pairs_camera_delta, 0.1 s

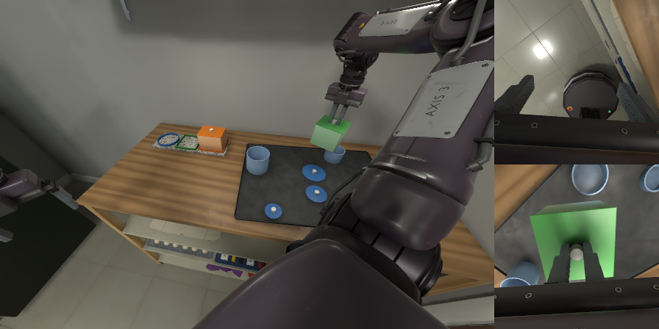R 331 -167 621, 0 72 70, 76 46 -47, 16. L -492 130 393, 0 72 70, 74 -46 48, 110. Base. Head -42 44. Camera 553, 0 -72 -70

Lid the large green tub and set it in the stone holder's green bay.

R: position x=+0 y=-1 z=-1 rotation rx=+0.0 ry=+0.0 rz=+0.0 grip=-16 | L: position x=+0 y=+0 z=+0 | base forward=+1 left=+0 turn_left=+0.4 | head pan=+0.2 tilt=+0.0
